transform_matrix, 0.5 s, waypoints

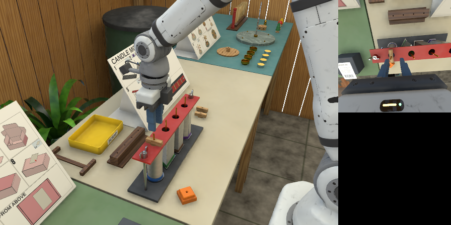R 524 -55 206, 0 -1 -100, 11 -99 1, 30. Base. Camera 150 509 686, 42 -72 -55, -86 -51 1
matrix: 0.994 0.111 -0.004 0.524 0.111 -0.994 -0.009 -0.055 -0.005 0.008 -1.000 0.206; gripper: 0.030
base: 0.000 0.000 0.000

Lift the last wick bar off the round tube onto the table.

matrix: 0.994 0.111 -0.006 0.522 0.111 -0.994 -0.002 -0.043 -0.006 0.001 -1.000 0.199
